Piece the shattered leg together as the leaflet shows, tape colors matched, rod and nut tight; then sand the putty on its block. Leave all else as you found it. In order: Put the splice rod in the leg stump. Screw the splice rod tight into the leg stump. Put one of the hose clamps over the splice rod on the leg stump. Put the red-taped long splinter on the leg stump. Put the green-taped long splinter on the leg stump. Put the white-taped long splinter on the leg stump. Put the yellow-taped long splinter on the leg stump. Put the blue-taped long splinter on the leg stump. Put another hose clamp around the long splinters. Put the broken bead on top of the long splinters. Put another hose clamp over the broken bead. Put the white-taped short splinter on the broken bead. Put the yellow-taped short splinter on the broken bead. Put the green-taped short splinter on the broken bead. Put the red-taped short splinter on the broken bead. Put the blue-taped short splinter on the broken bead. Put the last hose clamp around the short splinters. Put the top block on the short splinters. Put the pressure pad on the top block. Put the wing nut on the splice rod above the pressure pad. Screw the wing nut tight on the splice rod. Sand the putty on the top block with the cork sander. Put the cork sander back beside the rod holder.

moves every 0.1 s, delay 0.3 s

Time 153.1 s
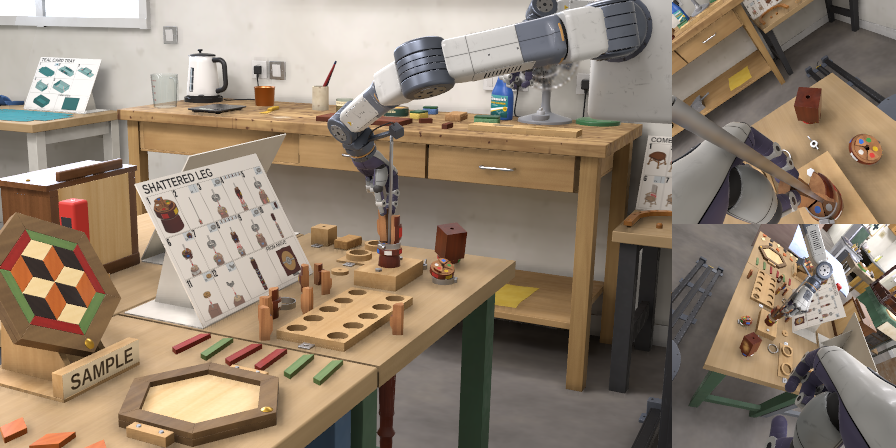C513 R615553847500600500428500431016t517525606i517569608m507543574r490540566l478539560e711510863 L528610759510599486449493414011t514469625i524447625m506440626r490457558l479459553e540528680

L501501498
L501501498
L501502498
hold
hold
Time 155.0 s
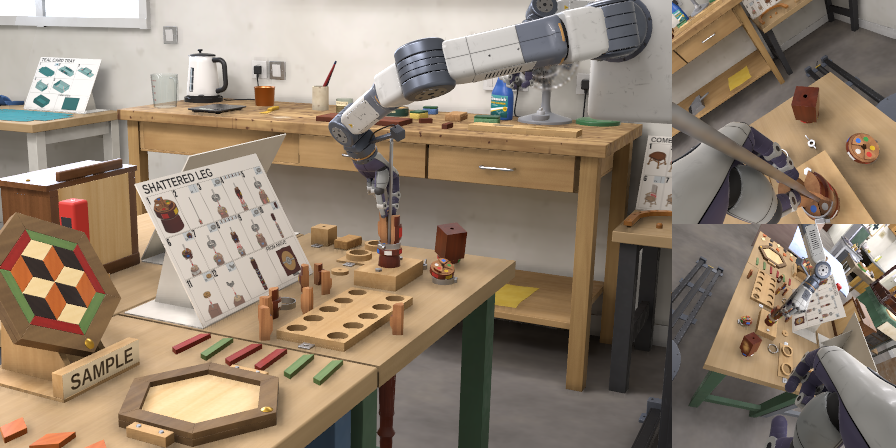C513 R615553847500600500428500431016t517525606i517569608m507543574r490540566l478539560e711510863 L529611758510599486449493414011t514469625i524447625m506440626r490457556l478458551e540528679

Lr500500501
hold
hold
L499500500500500499500
L498499501500499498500
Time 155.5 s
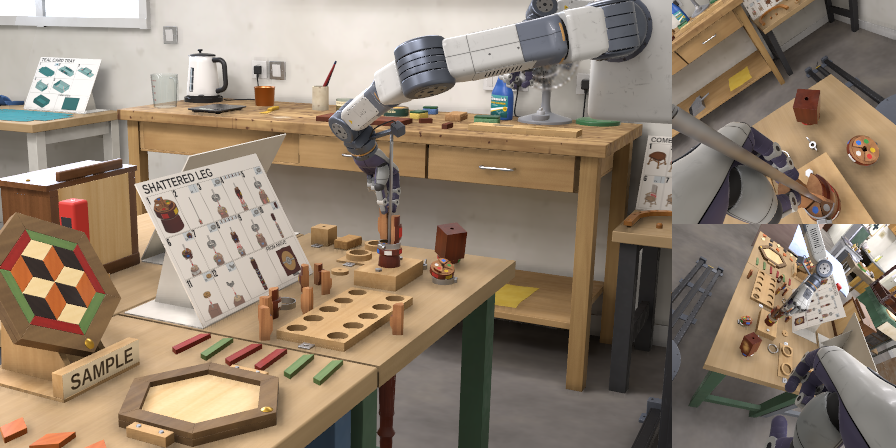C513 R615553847500600500428500431016t517525606i517569608m507543574r490540566l478539560e711510863 L529609759510599486449493414011t515469624i524446625m505440625r490458558l479459552e540527679

L499499500
L500500499
L501501498
hold
L500502499
L500503500
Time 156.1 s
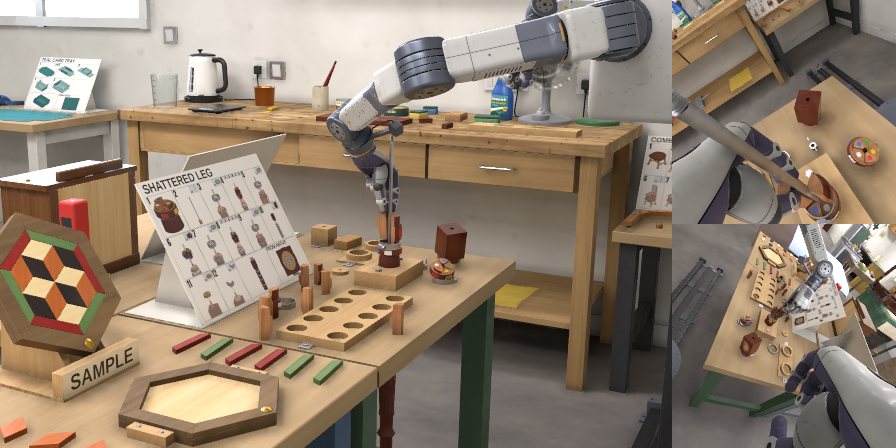C513 R615553847500600500428500431016t517525606i517569608m507543574r490540566l478539560e711510863 L529609758512598487450494414011t515469624i524446625m505440625r490458558l479459552e540528679

hold
L500501501
L499501501
L499501501
L499500502
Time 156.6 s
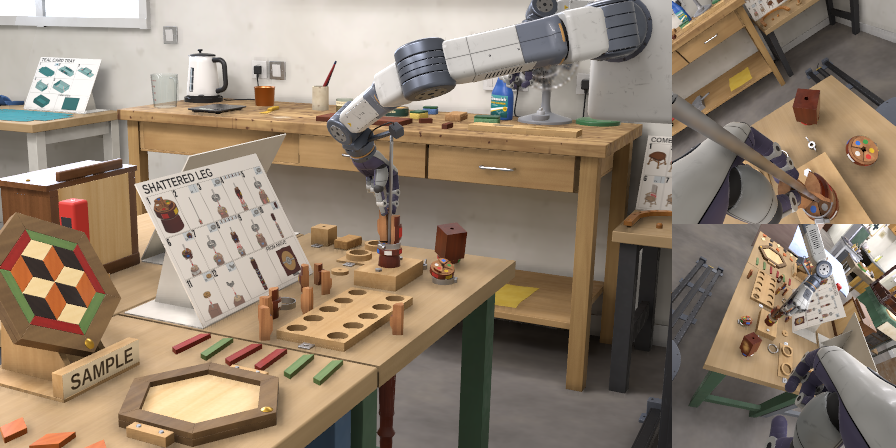C513 R615553847500600500428500431016t517525606i517569608m507543574r490540566l478539560e711510863 L529610758512598487450494414011t515469624i524446625m505440625r490458558l479459552e540528679

L499500502e499497504
L499500502
L499500501
hold
L500501500
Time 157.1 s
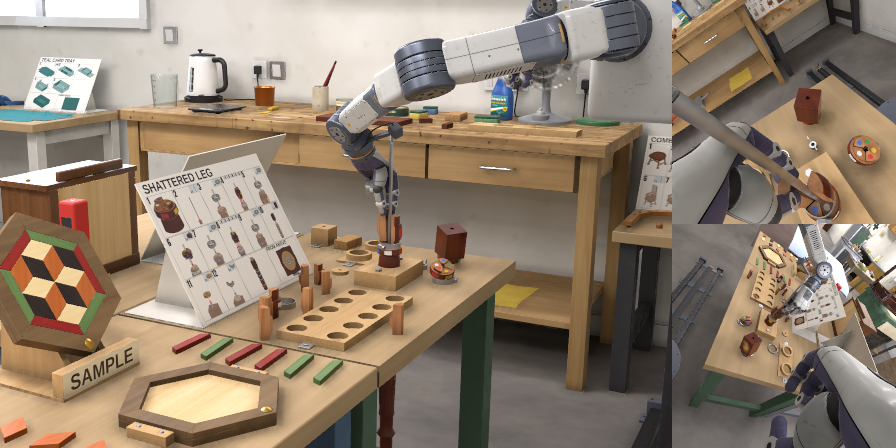C513 R615553847500600500428500431016t517525606i517569608m507543574r490540566l478539560e711510863 L528610759512598487450494414011t515469624i524446625m505440625r490458558l479459552e540528680

L500502500
L500502500
L500502500
L500503500
hold
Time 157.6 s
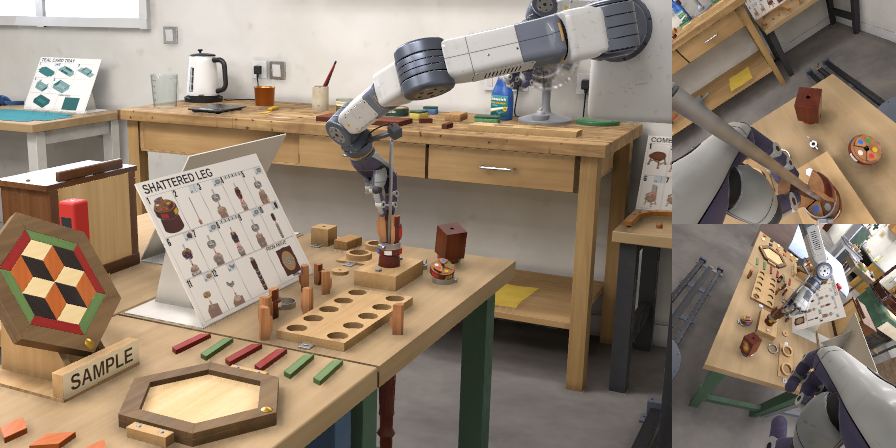C513 R615553847500600500428500431016t517525606i517569608m507543574r490540566l478539560e711510863 L528610759512598487450494414011t515469624i524446625m505440625r490458558l479459552e540528680

L501501499
L501501498
L502501497
hold
hold
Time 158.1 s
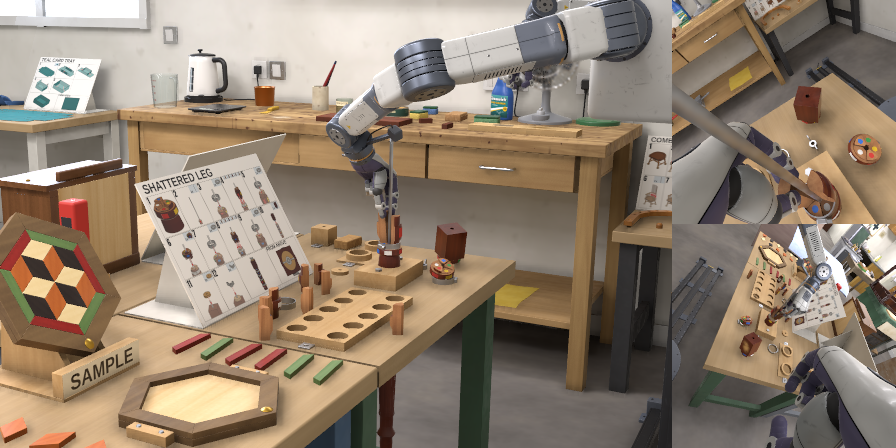C513 R615553847500600500428500431016t517525606i517569608m507543574r490540566l478539560e711510863 L528611759512598487450494414011t515469624i524446625m505440625r490458558l479459552e540529680

L500501500
hold
L500501500
hold
hold
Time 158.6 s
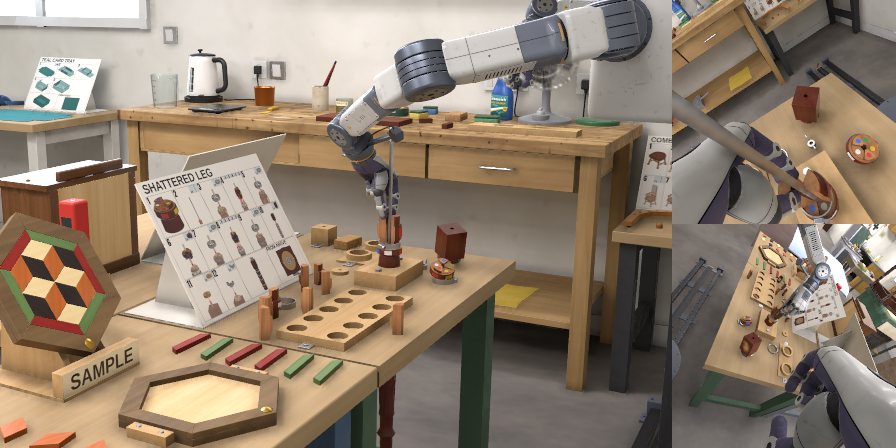C513 R615553847500600500428500431016t517525606i517569608m507543574r490540566l478539560e711510863 L529612758512598487450494414011t515469624i524446625m505440625r490458558l479459552e540529680

Lt499495499m501504499l500500501
Lt500498500m500501500l500500501
Lt500501500i500499500m500499500l500500499
Lt500503500i500496500m499497500l500500499
Lt500504500i500496500m500496500
hold
Lt500499500i500493500m500499500r500500502l500500502
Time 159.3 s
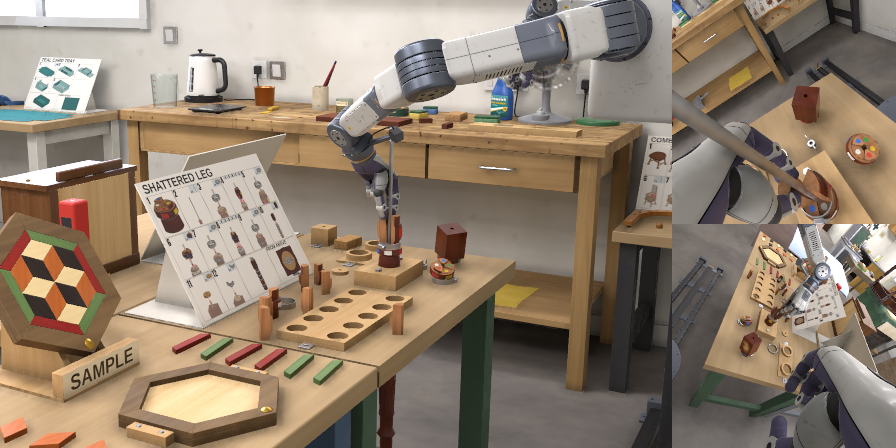C513 R615553847500600500428500431016t517525606i517569608m507543574r490540566l478539560e711510863 L529612758512598487450494414013t515470625i524446625m506439626r490458558l478459552e540529680

Lt500497500r500502503
Li500495500m501500500r500501503l501502505
L500497500
L500494500r500500502l500500503
L500492500r500500502l500500502
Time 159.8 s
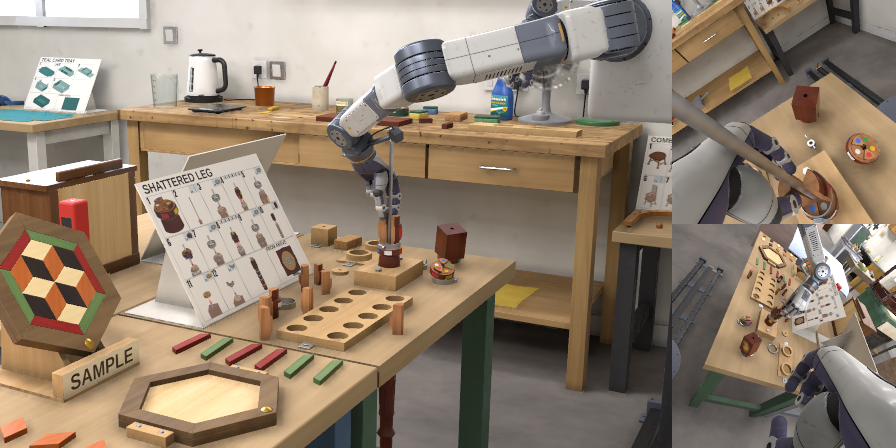C513 R615553847500600500428500431016t517525606i517569608m507543574r490540566l478539560e711510863 L529612758512598487450494414020t515471625i524437625m505436626r490459560l478459554e540529680

L500493500l500500502
L500494500r500500502
L500495500
Lr500500502
Lr500501501
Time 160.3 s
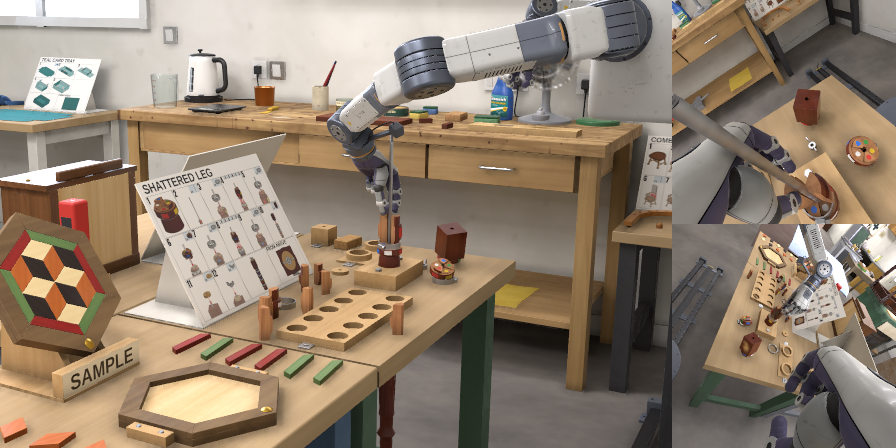C513 R615553847500600500428500431016t517525606i517569608m507543574r490540566l478539560e711510863 L529609758512598487450494414019t515470625i524436625m507436626r490459563l478461559e540528679

Lr500501501
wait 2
L497495505500499500500
L494488509500498501500
L491478507501497501500
L490471500501496501500e498482492
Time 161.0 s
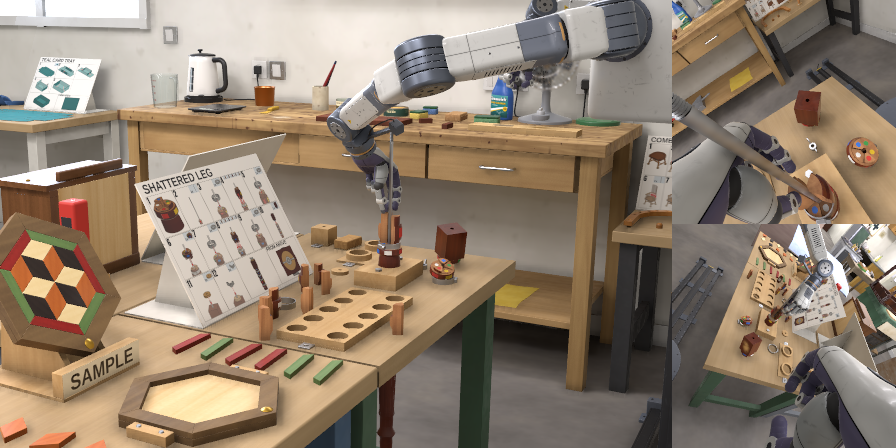C513 R615553847500600500428500431016t517525606i517569608m507543574r490540566l478539560e711510863 L529608758512598487450494414019t515470625i524436625m507436626r490460566l479461559e540527678

L488461491501494501500e498474483
L487454485501493501500
L487451482501493501500
L487450482501493501500
L487450482501493501500e506477475
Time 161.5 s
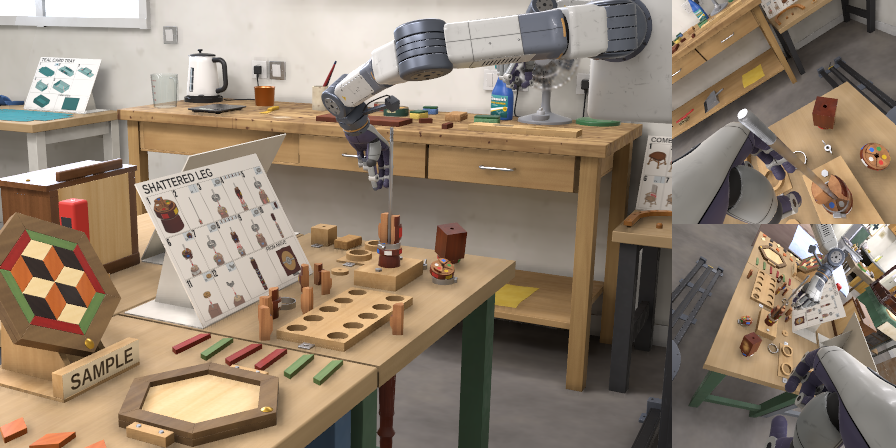C513 R615553847500600500428500431016t517525606i517569608m507543574r490540566l478539560e711510863 L523593759511599489457494410019t515470625i524436625m507436626r490460566l479461559e539520676

L486449482501493501500e506475478
L487450481501492501500e507476479
L490452478501492501500
L497457471501492501500
L505464464501491502500
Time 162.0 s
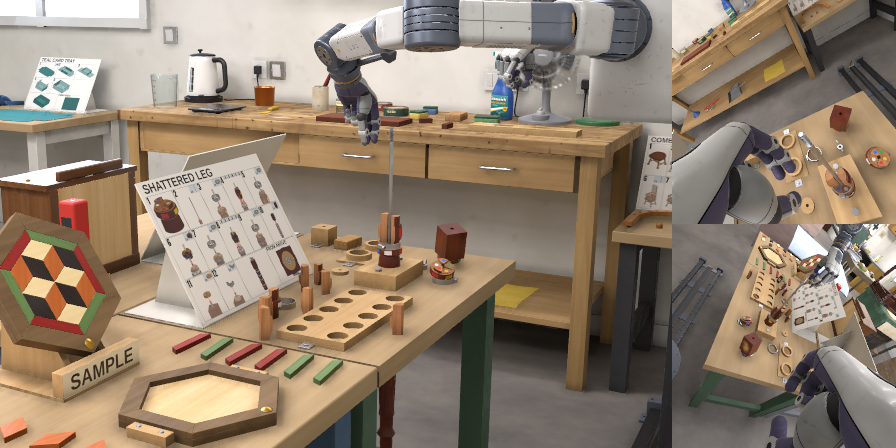C513 R615553847500600500428500431016t517525606i517569608m507543574r490540566l478539560e711510863 L516567749509599492469496405019t515470625i524436625m507436626r490460566l479461559e541507663

L516478458501491502500
L524488453501492502500
L529497452501493501500e535505449
L531501454501493501500
L531503455500493501500
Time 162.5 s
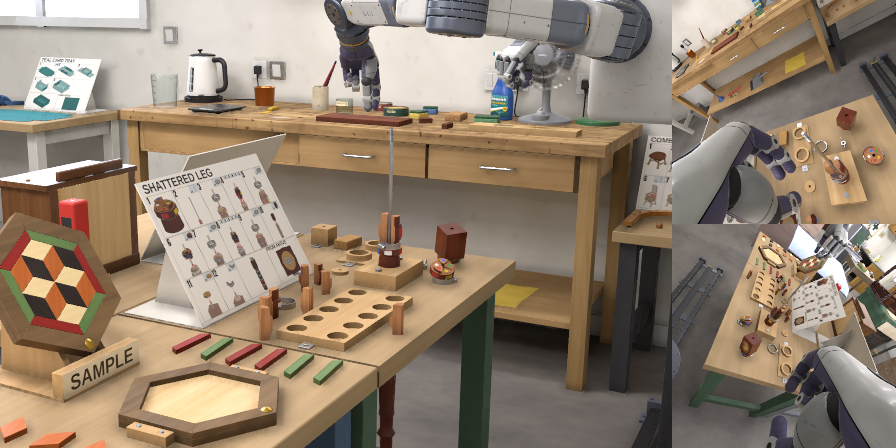C513 R615553847500600500428500431016t517525606i517569608m507543574r490540566l478539560e711510863 L519549732507600496484497401019t515470625i524436625m507436626r490460566l479461559e549501644

L531504455500493501500
L531503455500493501500
L531503455500493501500
L531503455500493501500
L531503455501493501500e560526476
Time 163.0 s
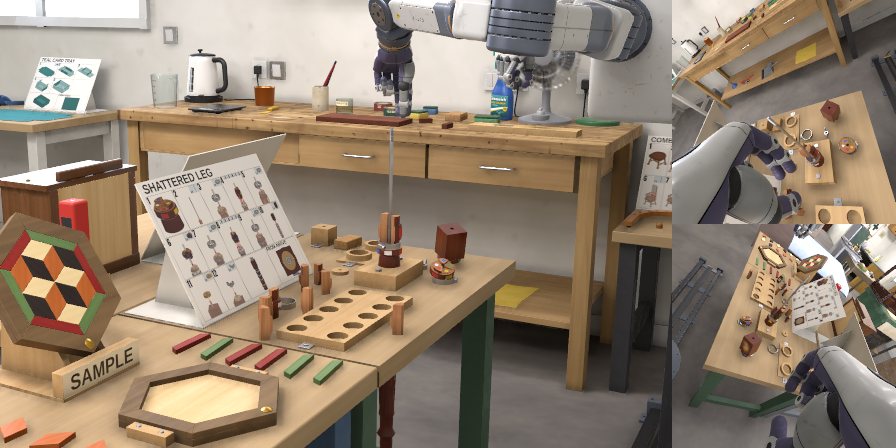C513 R615553847500600500428500431016t517525606i517569608m507543574r490540566l478539560e711510863 L534550708504600498497498400019t515470625i524436625m507436626r490460566l479461559e571507619

L529503458500493501500e559525481
L527503461500494501500e557522487
L523503466500495501500e550517493
L520502471500496500500e544516496
L516502476500496500500
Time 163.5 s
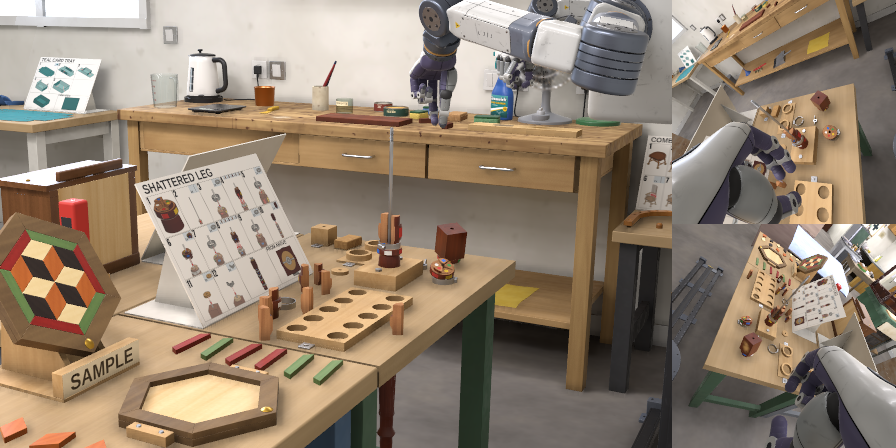C513 R615553847500600500428500431016t517525606i517569608m507543574r490540566l478539560e711510863 L550551685502600500510500401019t515470625i524436625m507436626r490460566l479461559e601519604

L513501480500497500500
L510501485500498500500
L507501490499499500500
L503501495499499500500
hold
